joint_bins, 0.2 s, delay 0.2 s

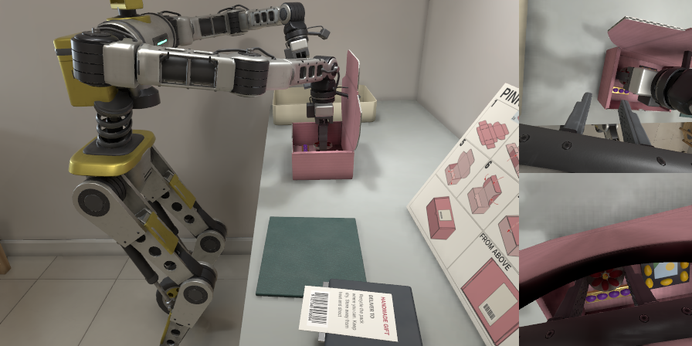R joints 79 -7 -91 48 82 -83 56, 517 55 818, 0 0 -100, -2 -100 0, 53. L joints 90 53 -84 104 94 -75 50, 480 172 959, 19 -31 -93, -4 -95 31, 40. Torso joints 366. Base. Camera 424 -977 1230, -8 89 -44, 100 6 -6

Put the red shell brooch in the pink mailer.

127 127 128 127 128 128 128 157 128 128 128 128 128 128 128 94 128 128 128 128
